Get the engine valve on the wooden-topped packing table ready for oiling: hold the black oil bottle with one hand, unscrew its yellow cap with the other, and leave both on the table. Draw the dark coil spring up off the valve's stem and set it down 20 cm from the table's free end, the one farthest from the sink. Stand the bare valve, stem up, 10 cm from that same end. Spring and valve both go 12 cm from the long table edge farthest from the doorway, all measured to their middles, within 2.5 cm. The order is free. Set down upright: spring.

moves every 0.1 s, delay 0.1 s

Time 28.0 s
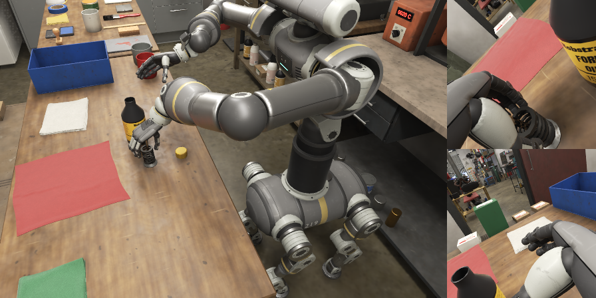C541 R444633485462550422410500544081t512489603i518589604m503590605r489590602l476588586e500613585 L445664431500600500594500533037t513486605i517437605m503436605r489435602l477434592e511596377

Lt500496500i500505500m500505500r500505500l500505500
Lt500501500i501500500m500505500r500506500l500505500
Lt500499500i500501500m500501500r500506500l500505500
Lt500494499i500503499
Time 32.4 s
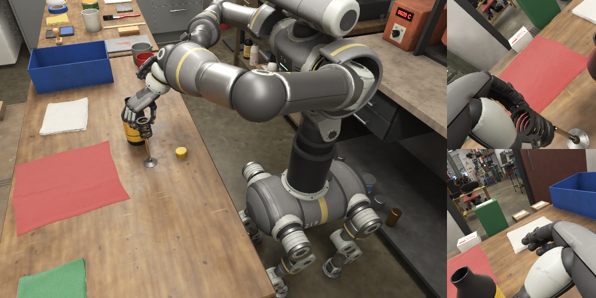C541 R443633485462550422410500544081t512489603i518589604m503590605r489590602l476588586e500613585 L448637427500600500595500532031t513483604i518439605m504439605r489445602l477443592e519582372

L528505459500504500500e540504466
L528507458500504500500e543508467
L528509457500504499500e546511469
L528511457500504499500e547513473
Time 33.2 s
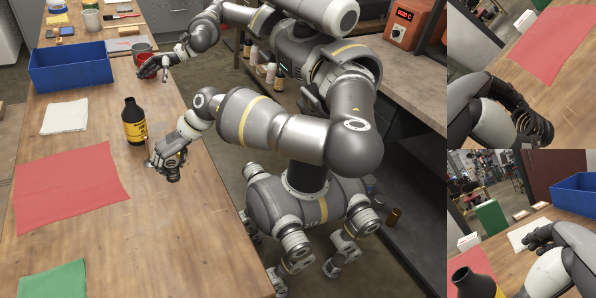C541 R443633485462550422410500544081t512489603i518589604m503590605r489590602l476588586e500613586 L473645388500600500598500518031t513483604i518439605m504439605r489445602l477443592e562592344

L527515459500504499500e548517492
L526516460500504499500e544516496
L522524467500504500500
L516531476500504500500
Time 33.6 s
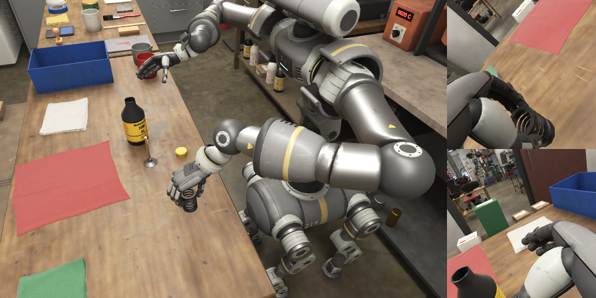C541 R443633485462550422410500544081t512489603i518589604m503590605r489590602l476588586e500613585 L483651372500600500599500513031t514483604i518440605m504440605r489445602l477443592e577598342

L509531487500503500500
L502525496500502500500
L500518500
L500512501500501500500
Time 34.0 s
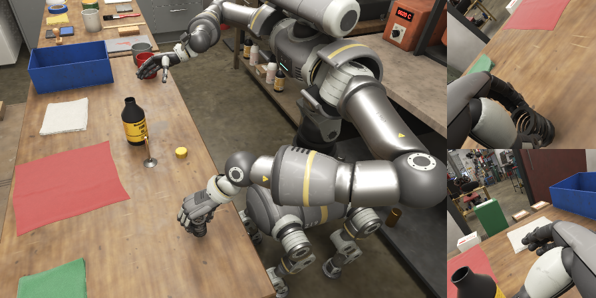C541 R443633485462550422410500544081t512489603i518589604m503590605r489590602l476588586e500613585 L487664365500600500600500508031t514483604i518440605m504440605r489445602l477443592e583603341

L500506500
hold
Lt499488498i500507499m500504499
hold
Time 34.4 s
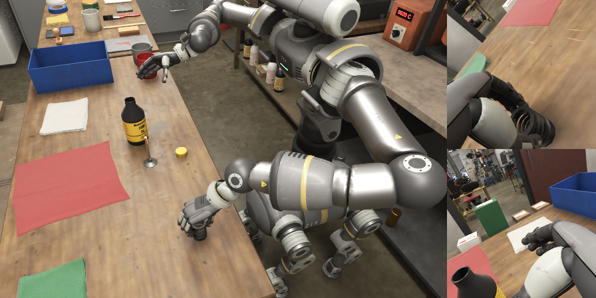C541 R444633485462550422410500544081t512489603i518589604m503590605r489590602l476588586e500613585 L487667365500600500600500507031t514483604i518440605m504440605r489445602l477443592e583603341

Lt500491499i500505499m500503499
Lt501497500i500502500m500501500
Lt501500500i499500500m501500500
Lt501500500i500499500m500499500r500499500l500499500
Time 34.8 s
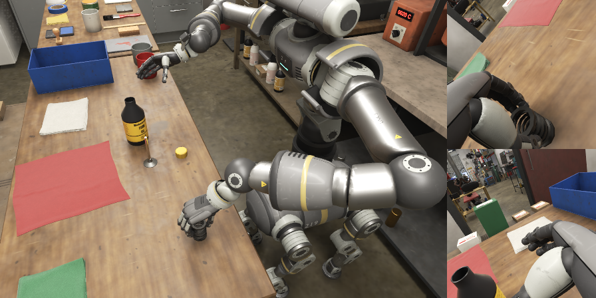C541 R443633485462550422410500544081t512489603i518589604m503590605r489590602l476588586e500613585 L487667365500600500600500507032t513484605i518439605m503439605r489445602l477443592e583603341

Lt500501500i500499500m500499500r500498500l500498500
Li500499500m500498500r500498500
Lt500503500i500497500m500497500r500496500l500496500
Lt500506500i500493500m500493500r500492500l500491500
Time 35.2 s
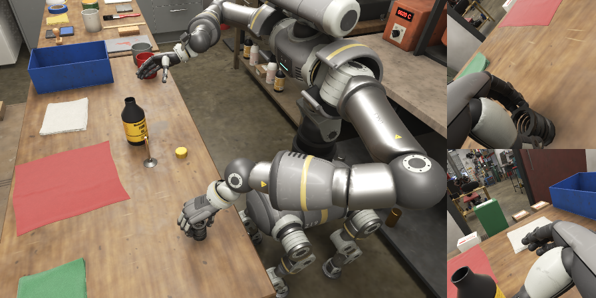C541 R443633485462550422410500544081t512489603i518589604m503590605r489590602l476588586e500613585 L487667365500600500600500507035t513485605i518438605m504438605r489443602l477442592e583603341

Lt500506500i500493500m500492500r500487500l500488500
Li500495500r500489500l500492500
Lt499502500
Ll500497500
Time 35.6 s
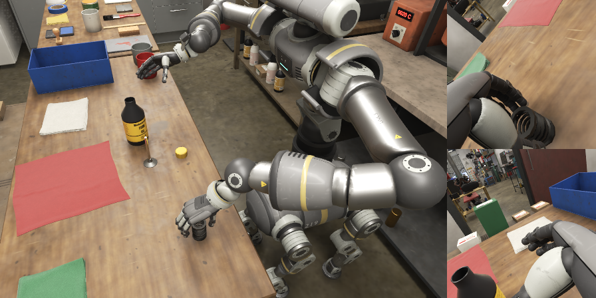C541 R443633485462550422410500544081t512489603i518589604m503590605r489590602l476588586e500613586 L487667365500600500600500507048t513491605i518431605m504430605r489431603l477430592e583603341

Li500499500
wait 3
L500498500
L500489500500500502500
L500477501500501503500i500501500m500502500r500502500l500502500
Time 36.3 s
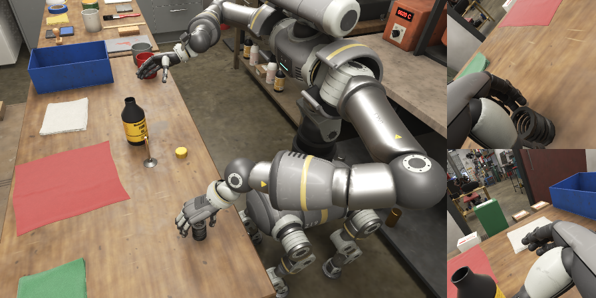C541 R443633485462550422410500544081t512489603i518589604m503590605r489590602l476588586e500613585 L487666365500600500600500507050t513492605i518429605m504429605r489429602l477427592e584603341

L496467508500502505500t500496500i500505500m500505500r500505500l500505500
L490463517500503506500t500492500i500508500m500509500r500508500l500508500
L483470529500503507500t500490500i500510500m500510500r500510500l500510500e486489499
L477481538500503507500t500489500i500510500m500508500r500506500l500510500e473487499
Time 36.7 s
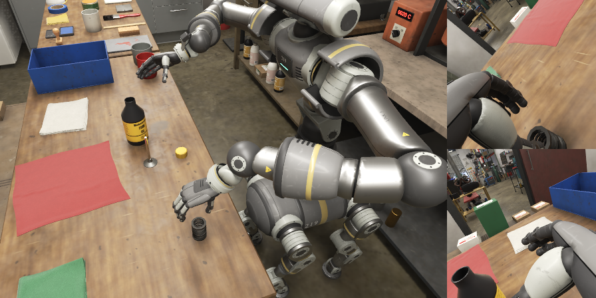C541 R444633485462550422410500544081t512489603i518589604m503590605r489590602l476588586e500613586 L485653369493600500600507505042t513489605i518434606m504434606r489434602l477432592e585602342

L474487542500503506500t500496500i500506500m500505500r500506500l500504500
L474490543500503506500t500496500i500504500m500504500r500504500l500503500
L474492544500503506500t500497499i500503499m500502499
L473494544500503507500t501492498i500505499m500503499e455494508
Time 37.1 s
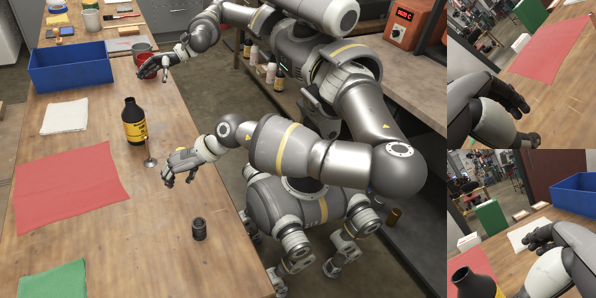C541 R444633485462550422410500544081t512489603i518589604m503590605r489590602l476588586e499613585 L473646389482598501598518500024t513480605i518444606m504443606r489443602l477441592e565597343

L473497544500503507500t500499500i500501500m499500500e455495510
L474498544500503506500t500497499i500501500m500501500e455499513
L474500544500503506500t499502501i500498501m500500501e455503516
L474501543500503507500i500498500e456505519
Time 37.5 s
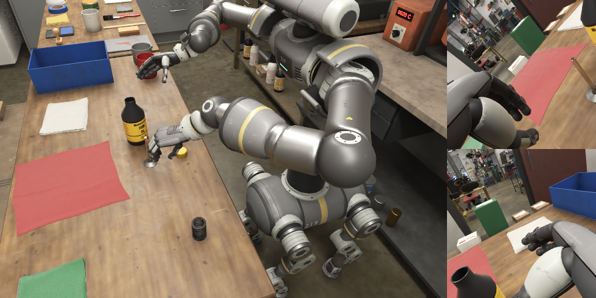C541 R443633485462550422410500544081t512489603i518589604m503590605r489590602l476588586e500613585 L462645407474597502596526496018t513476604i518446605m503444605r489443602l477442592e550595347

L474503541500503506500e458507520
L476503538500502506500e462508521
L482502530500502505500
L489500520500501503500
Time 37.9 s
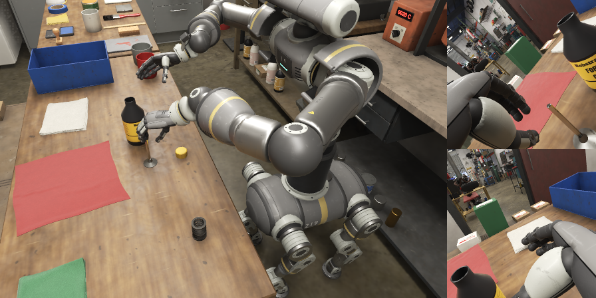C541 R443633485462550422410500544081t512489603i518589604m503590605r489590602l476588586e499613585 L450646427464593503593536491020t512477605i518444605m503444606r489443602l477442592e529599358

L495501509
hold
L500500500
hold
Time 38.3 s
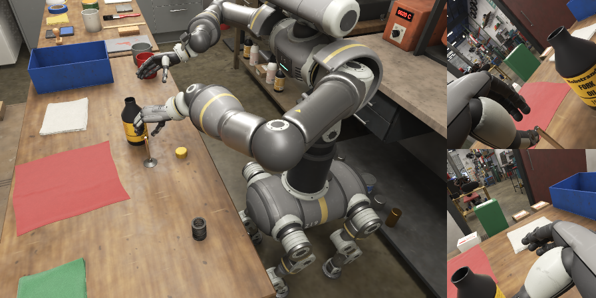C541 R444633485462550422410500544081t512489603i518589604m503590605r489590602l476588586e500613586 L448646431463593504592537491020t512477605i518444605m503444606r489443602l477442592e527599360

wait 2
L496506500t500499499i500501500m500501499r500501500l500501500
L493512500
L495517500t500499500
L499518500m500501500r500502500l500502500
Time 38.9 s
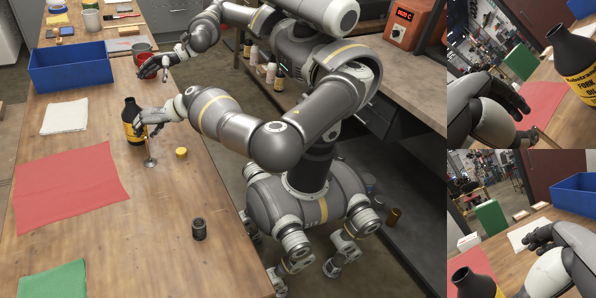C541 R443633485462550422410500544081t512489603i518589604m503590605r489590602l476588586e499613585 L446649431463593504592537491018t512476604i518445605m504445605r489444602l477443592e525603360

L500517500t500496500i500504500m500504500r500506500l500505500e499509501
L500515500t500495500l500505500e499507501
L500509501i500504500m500504500r500506500l500505500e500505500
L500503500t500496500i500504500m500504500r500506500l500506500e500502500
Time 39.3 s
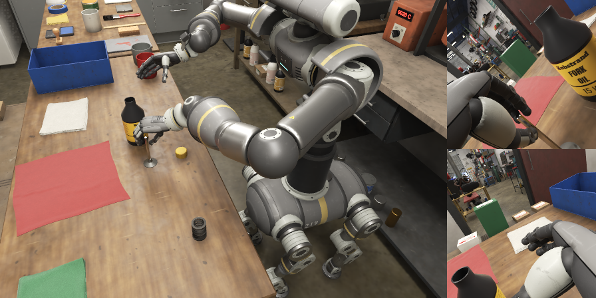C541 R444632485462550422410500544081t512489603i518589604m503590605r489590602l476588586e500613586 L446656431463593504592537491013t513473604i518448605m504449605r489449603l477447592e525606361

Lt500496500i500504500m500504500r500506500l500506500e500499499
Lt500496500i500505500m500505500r500506499l500506500
L500500500t500496500i500505500m500505500
Lt500501500i500505500m500505500r500502500
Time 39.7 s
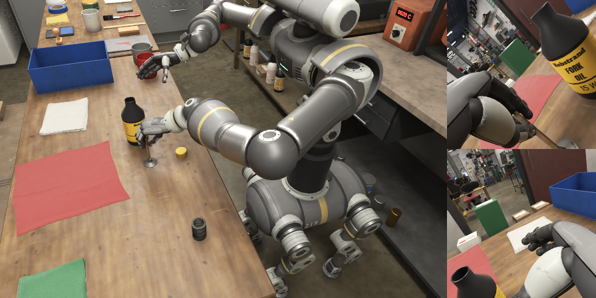C541 R443633485462550422410500544081t512489603i518589604m503590605r489590602l476588586e499613585 L446656431463593504592537491003t513469605i518453606m503454605r489457602l477454592e525606361

Lt500497499i500502499m500500499r500502500l500502500
Lt500495498m500500499
Lt500493498i499502499m500501499r500502500l500503500
Lr500502500
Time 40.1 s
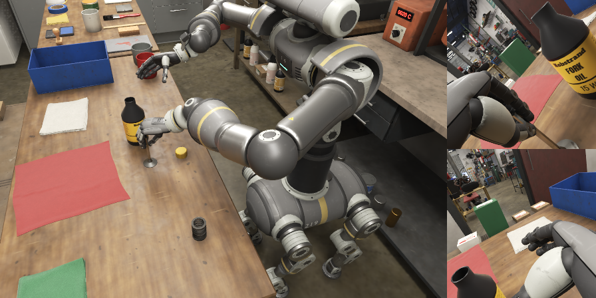C541 R443633485462550422410500544081t512489603i518589604m503590605r489590602l476588586e499613585 L446656431463593504592537491001t513468604i518455605m503454605r489459602l477457592e525606361

hold
L500499500
L500496500
L500492500
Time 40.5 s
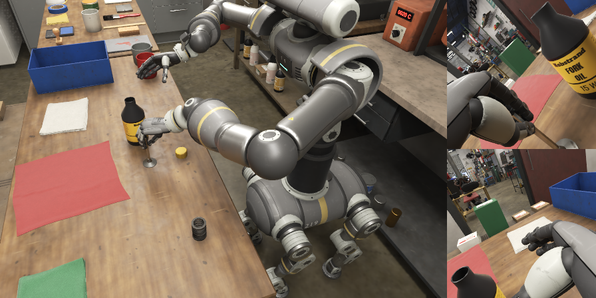C541 R444633485462550422410500544081t512489603i518589604m503590605r489590602l476588586e499613586 L446656431463593504592537491000t513467604i517455606m503454605r489461602l477459592e525606361

L500490500
L500492500
L500495500
hold
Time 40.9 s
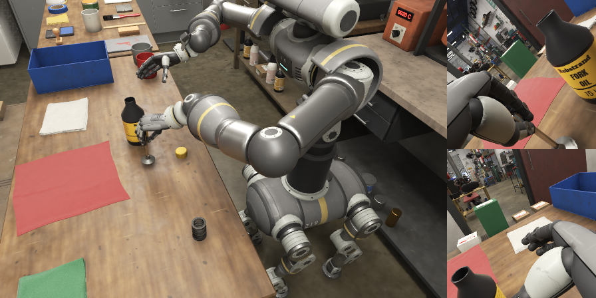C541 R444633485462550422410500544081t512489603i518589604m503590605r489590602l476588586e500613586 L446653431463593504592537491000t513467604i517455606m503454606r489461602l477459592e525604361

hold
hold
hold
hold
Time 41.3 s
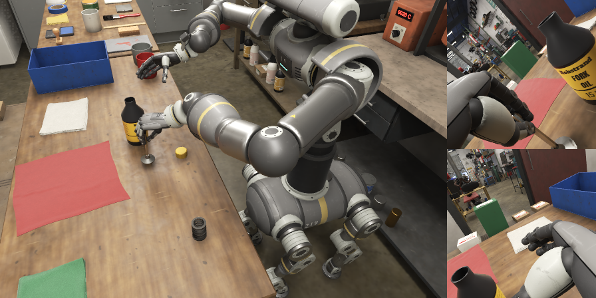C541 R443633485462550422410500544081t512489603i518589604m503590605r489590602l476588586e499613586 L446652431463593504592537491000t513467604i517455606m503454606r489461602l477459592e525604361

hold
hold
hold
hold
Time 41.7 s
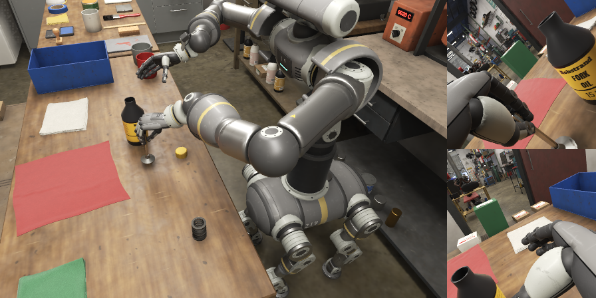C541 R443633485462550422410500544081t512489603i518589604m503590605r489590602l476588586e499613586 L446652431463593504592537491000t513467604i517455606m503454606r489461602l477459592e525604361

hold
hold
hold
hold
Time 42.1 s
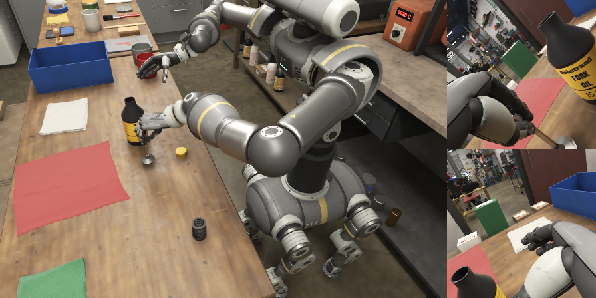C541 R443633485462550422410500544081t512489603i518589604m503590605r489590602l476588586e499613585 L446652431463593504592537491000t513467604i517455606m503454606r489461602l477459592e525604361

hold
hold
hold
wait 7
L504500491
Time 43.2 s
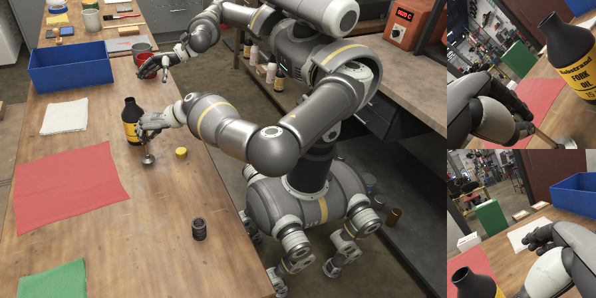C541 R443633485462550422410500544081t512489603i518589604m503590605r489590602l476588586e499613585 L446652431463593504592537491000t513467604i517455606m503454606r489461602l477459592e525604361

L508499480e517497488
L512499470e526496482
L514499464500499500500e533497480
L516500459e538498479
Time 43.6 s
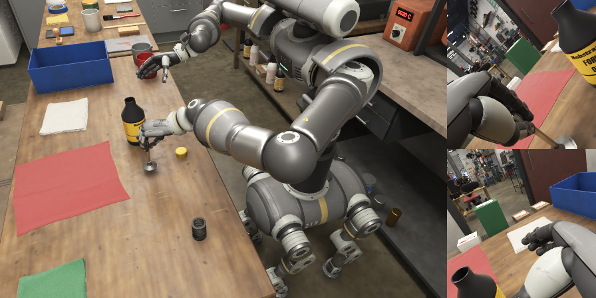C541 R443633485462550422410500544081t512489603i518589604m503590605r489590602l476588586e500613586 L451652419463593503592537492000t513467604i517455606m503454606r489461602l477459592e536603353

L518499456500499500500e542498480
L518500454e543498482
L517499455500499500500e543497485
L518499456500498500500e542498488
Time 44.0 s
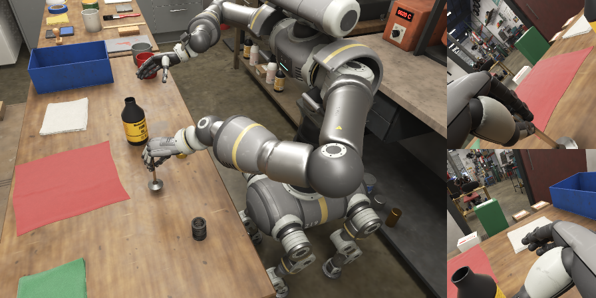C541 R444633485462550422410500544081t512489603i518589604m503590605r489590602l476588586e500613585 L457652401463593503593537493000t513467604i517455606m503454606r489461602l477459592e550602347

L518498455e541498491
L518500455500499500500e540499494
L517500455e538499496
L517499455500499500500
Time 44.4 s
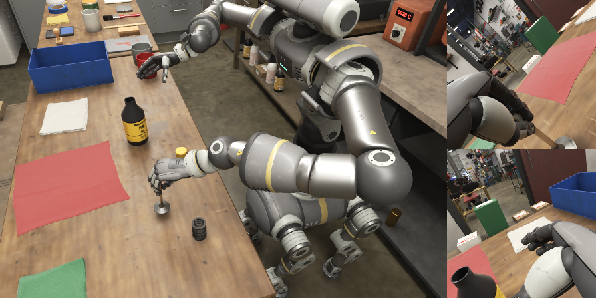C541 R444633485462550422410500544081t512489603i518589604m503590605r489590602l476588586e500613586 L466652379462593502592538495000t513467604i517455606m503454606r489461602l477459592e572601342

L518500455
L520499456500499500500
L524499459500498500500
L527500465
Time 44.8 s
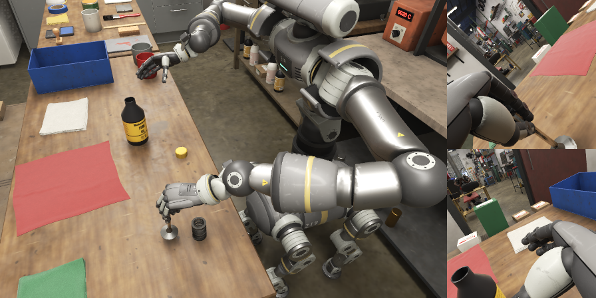C541 R443633485462550422410500544081t512489603i518589604m503590605r489590602l476588586e499613586 L473652362462593502593538496000t513467604i517455606m503454606r489461602l477459592e584602341

L530502470
L533502475499499500500
L534501478
L532501482
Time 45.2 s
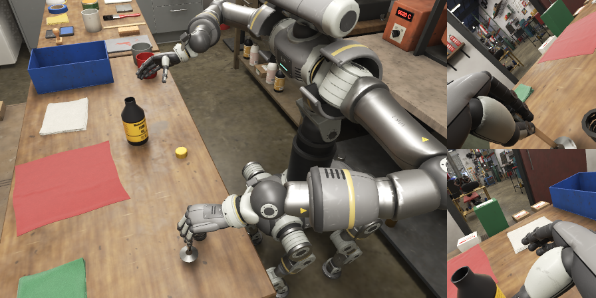C541 R444633485462550422410500544081t512489603i518589604m503590605r489590602l476588586e500613586 L488652347462593501593538498000t513467604i517455606m503454606r489461602l477459592e603608345

L527502484500499499500
L519504489
L512506494500500500500
L506508497
